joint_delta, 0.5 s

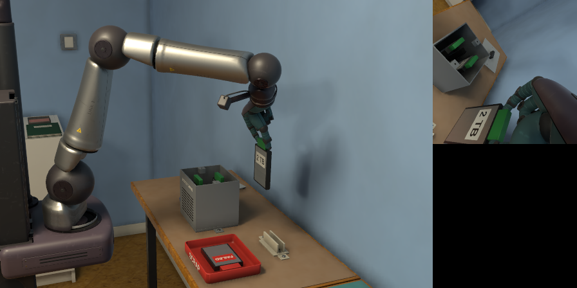R joints 25 19 -7 77 44 90 -131, 523 -119 1120, 36 0 -93, 0 100 0, 27, tips 15 18 124, 14 75 125, 7 45 63, -10 42 56, -22 41 51. Torso joints 611. Camera -39 -1246 1493, 35 89 -29, 93 -36 1

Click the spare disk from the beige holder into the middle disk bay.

R397314564707487376608485t502526493i504473493m500500501r500502499l500501499
